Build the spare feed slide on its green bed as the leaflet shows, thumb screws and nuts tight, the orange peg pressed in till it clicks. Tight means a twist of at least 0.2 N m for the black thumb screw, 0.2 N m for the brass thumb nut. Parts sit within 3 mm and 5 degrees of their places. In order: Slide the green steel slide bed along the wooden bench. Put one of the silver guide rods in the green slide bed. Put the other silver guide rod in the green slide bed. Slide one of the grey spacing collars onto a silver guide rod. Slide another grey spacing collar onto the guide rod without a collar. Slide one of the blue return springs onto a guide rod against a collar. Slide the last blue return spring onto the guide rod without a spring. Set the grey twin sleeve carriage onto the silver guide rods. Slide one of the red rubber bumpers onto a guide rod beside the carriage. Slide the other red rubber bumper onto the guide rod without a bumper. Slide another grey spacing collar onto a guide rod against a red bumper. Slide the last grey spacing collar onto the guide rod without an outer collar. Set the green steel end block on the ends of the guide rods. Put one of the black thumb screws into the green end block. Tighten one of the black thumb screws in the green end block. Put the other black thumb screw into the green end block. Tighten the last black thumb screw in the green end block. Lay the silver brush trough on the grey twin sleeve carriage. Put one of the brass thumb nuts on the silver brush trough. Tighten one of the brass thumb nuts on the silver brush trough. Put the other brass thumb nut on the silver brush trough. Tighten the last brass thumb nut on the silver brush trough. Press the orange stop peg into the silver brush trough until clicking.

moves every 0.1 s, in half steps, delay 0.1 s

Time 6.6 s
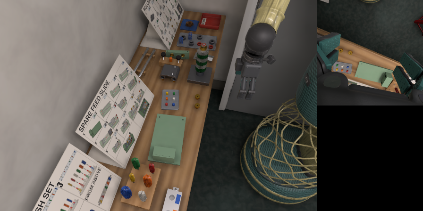C554 R574682400500600499488499401112e629569492

hold
E491509
E470528
E449546
E444551
E460537
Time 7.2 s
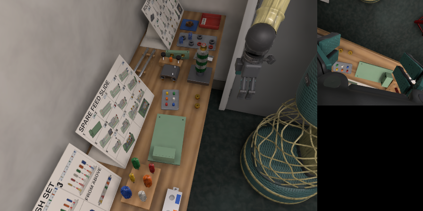C554 R574682400500600499488499401112e629569492

hold
hold
hold
hold
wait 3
R500494500e500494500
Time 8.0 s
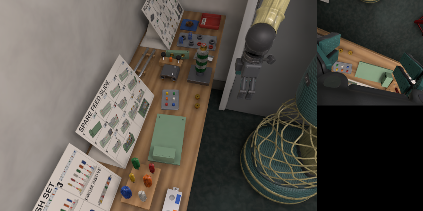C554 R574682400500600499488499401112e629569492

R500482500e500482500
R500468500e500468500
R502458499e500460500
R502450499e503456501
R500448500e504456500
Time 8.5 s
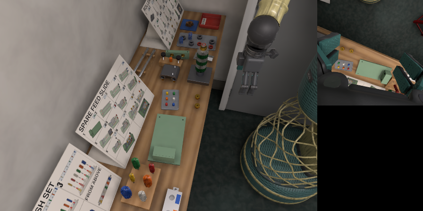C554 R574673400500600499488499401112e629563493

R500454500e502458499
R499460498e497460499
R499458498e500460500
R500460500e500460500
R500462500e500460500
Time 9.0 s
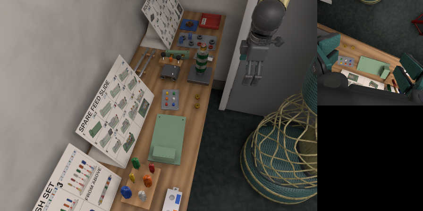C554 R573661400500600499488499401112e630551493

R500462500e500460500
R500462500e500460500
R502460499e500460500
R502460499e500460500
R500462500e500460500
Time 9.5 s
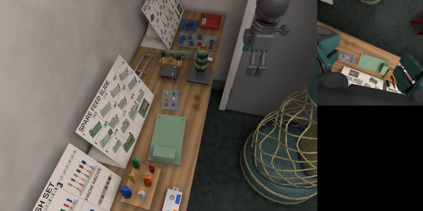C554 R574650400500600499488499401112e630540493

R500462500e497460499
R499466498e495460498
R500476500e495470498
Re497486499
hold
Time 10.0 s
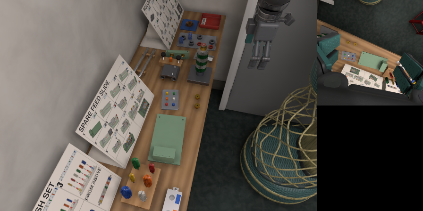C554 R574642400500600499488499401112e629529492

hold
hold
hold
hold
B506500505
B519500513
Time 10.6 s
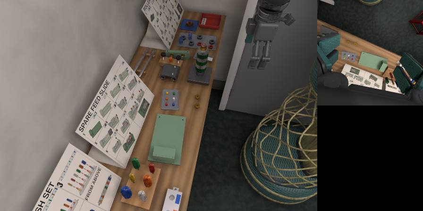C554 R574641400500600499488499401112e629529492

B532501522
R488506497 B542501531
B550502535
R501498497 B556502539
B557502539
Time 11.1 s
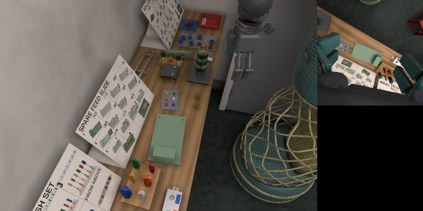C554 R555642387500600499499499400112e604529486

B554502538
B548502534
B539501526
B527500517
B513500509
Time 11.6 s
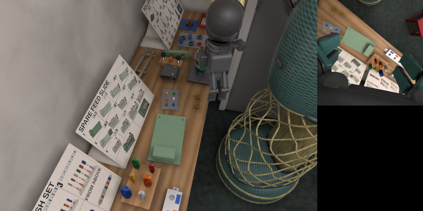C554 R535642370500600500512500401112e569529473

hold
R507496503
hold
hold
hold
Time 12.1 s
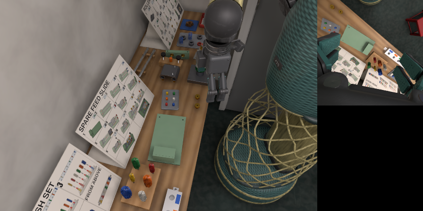C554 R534641369500600499513499401112e565529472

hold
R485538495500504500460
R465580488500508500460
R452606481500510500460e453536444
R448614481500510502477e446546441
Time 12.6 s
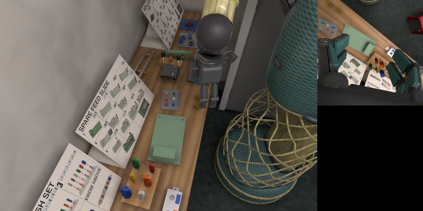C554 R529653367500600499509499400076e562532467

R448616483498510502500
R450616483498510502500
R450616483498510502500
R448618481498510502500e450564438
R448618482498512502500e446572441
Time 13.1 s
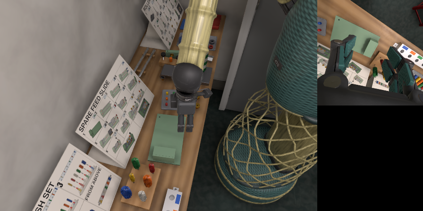C554 R514686362500600499499499400066e547546449

R448618483498512502500e452576440
R448618483498510502500
R450616483498510502500
R454604484498510502500
R463584487498508502500e471566465
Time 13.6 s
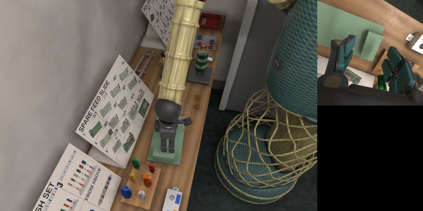C554 R500718358500600499488499401067e533568433

R478546492e484538481
Re499510492
R500498500
hold
hold
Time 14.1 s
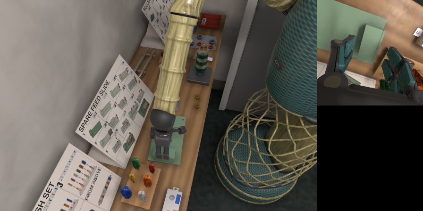C554 R496727357499600498485498401066e529578429

hold
hold
R498498498
hold
hold
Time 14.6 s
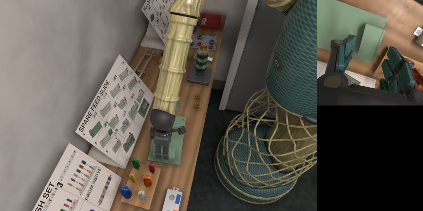C554 R496727356499600498485498401067e529578429

hold
hold
R502516502502502500500
R502536502
R502544502
R502540502
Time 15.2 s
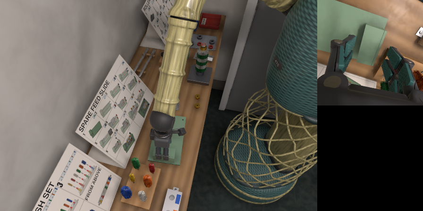C554 R496730357499600499484499401066e529580427

R502534500500502500500e487528494
R500532500e487526496
R498532500500500500500e492524489
R500530500e496520489
R502524500e497516493
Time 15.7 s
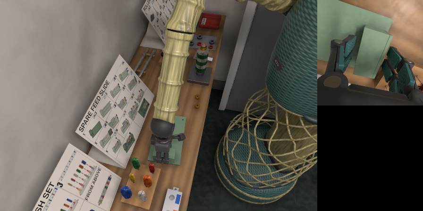C554 R496741357500600499484499401067e526587424

R502516500e499512492
R500508500e499506496
R500506500e500504498
Re500502498
R502500500
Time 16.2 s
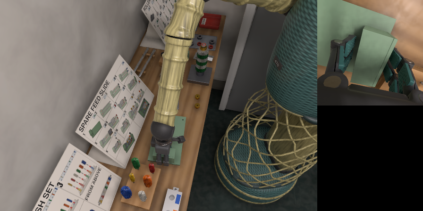C554 R496745357500600499484499401067e525591422

R502498500500500500460
R500500500500500500460
R500500500500500500460
R500500500500500500460
R500500500500500500490
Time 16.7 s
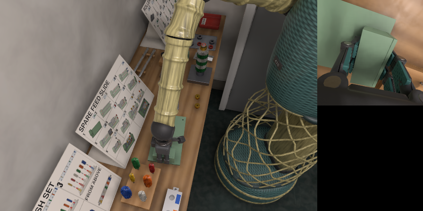C554 R496745357500600499484499401046e525590422

R500500500500500500490
R500500500500500500490
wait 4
R495500495500502500500
R490500490500504500500e491512508
R483500483500508500500e486520511
R473500475498512500500e487522507
R466500470496514501500e492518500
R463498466496514503500e497516493
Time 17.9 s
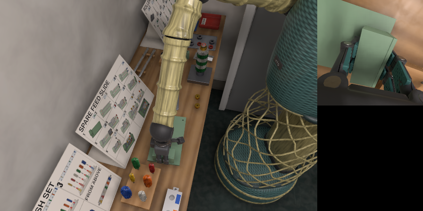C554 R495745356501600501482501402046e523594424

R467498464
R471498465497508505500
R476498470
hold
hold
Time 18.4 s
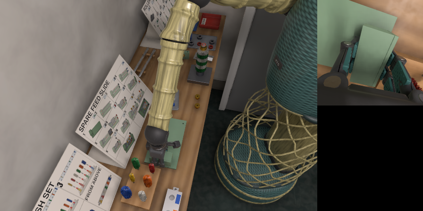C554 R491745353501600501476501403046e522597423

hold
R495498493494500501500
R500498502
R503498504
hold
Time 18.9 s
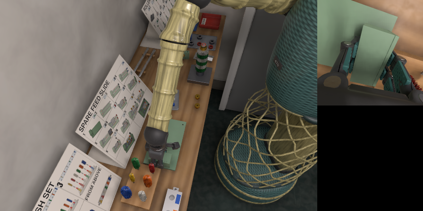C554 R490745352500600501475501403046e523596423

R503498504
hold
R500498500500500500500 B500500500
hold
hold
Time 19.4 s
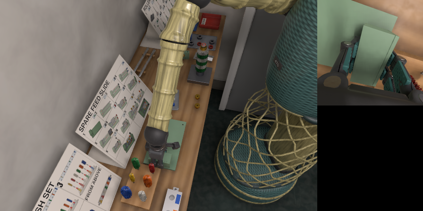C554 R490745352500600500475500403046e523596423

hold
R500498500500500500510
R500498500500500500509
hold
hold
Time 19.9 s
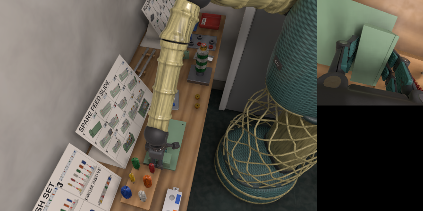C554 R490745352500600500475500403055e523596423

hold
hold
hold
hold
R504500501498500500500
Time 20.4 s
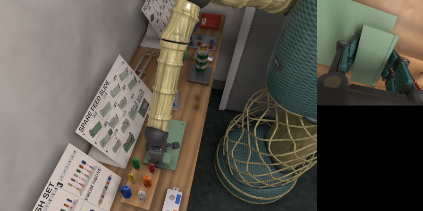C554 R490745352500600500476500403055e523596423

hold
R502500500498500500500
R500500500
hold
hold
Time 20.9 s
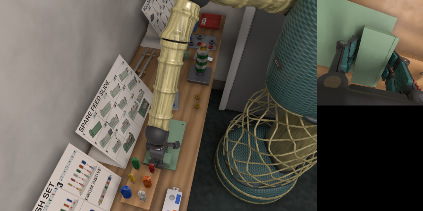C554 R491745352500600499476499403055e523595423

hold
hold
R500478502
R500454502
R501436504
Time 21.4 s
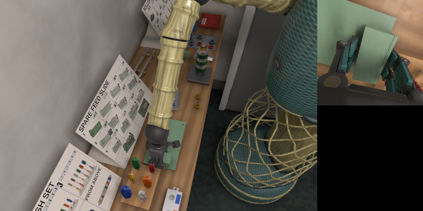C554 R491742352500600499475499403055e523594424

R504434509500498500481e510454529
R511440535500490500500e505450546
R521454569500482500500e504444562
R529472598500474498500e500448575
R533492618502468498500e495458582
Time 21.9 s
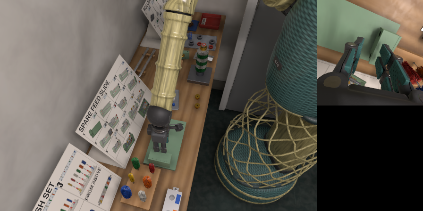C554 R494727363499600499485498401036e526579434

R530500627502466500500e494464587
R522502628502466500500e493470593
R504502628502466498500
R483502627502468498500
R471502626500468498500e486504621
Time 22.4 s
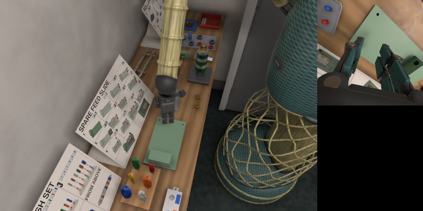C554 R499726398500600499518499402036e524570459

R467502624500466500500e488510629
R467502626502466500500e494514627
R467502626502468500500e501516624
R467502624502468500500e509518624
R466500622502466500500e515520623
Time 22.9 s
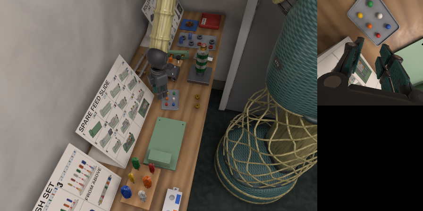C554 R490727434500600498548499412036e523572494

R467500624502466500500e521524622
R467502624500468500500e527526619
R469504624500468500500e532528614
R470504624502468502500e537530607
R474508623502468502500e540532602
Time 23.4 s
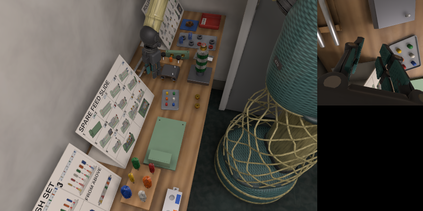C554 R480728469500600498573499432036e530580529

R481512626500466500500e543534598
R485514627500466500500e546536591
R487514623502468502500e549538586
R490514610502472502500
R490510589500476500500
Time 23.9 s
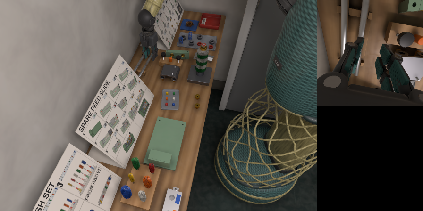C554 R476731504500600499591499458036e543590557

R493506548502486500500
R498502513
hold
hold
hold
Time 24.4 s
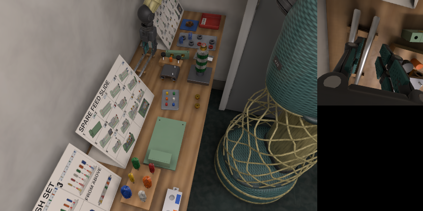C554 R475733513500600499594500466036e548594564

hold
R489508476
R479516451e463510468
R471524434500502502500
R470528428
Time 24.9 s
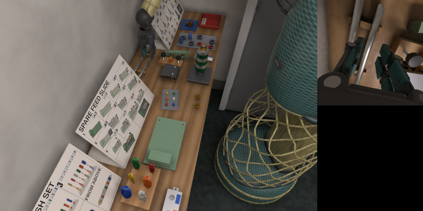C554 R473734508500600499594499466036e543595560

R477532441
R484532460498500502500
R492528481
R499522494
R500514500
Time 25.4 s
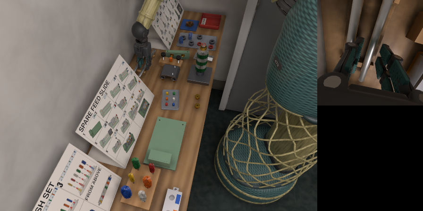C554 R467744495499600499594500465036e532598548

R500506500
hold
R502500500500500500464
hold
hold
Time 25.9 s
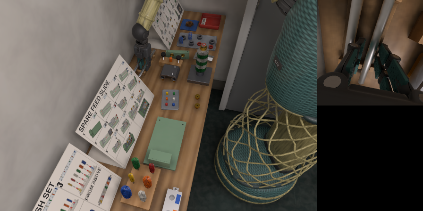C554 R467745495499600499594501465030e531600548

hold
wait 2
R502478498e510492508
R507454497e521476514
R526424489e534452518
R549402479502498500500e546434520
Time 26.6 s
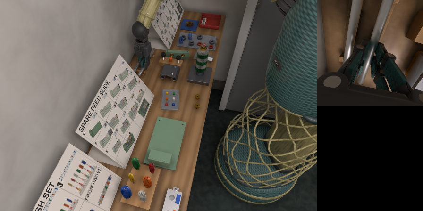C554 R467741495499600498594501465016e533597549

R563396468e550428515
R564404453500498498500
R546434420500496498500
R523468386e468466429
R510490368502496498500e448480406
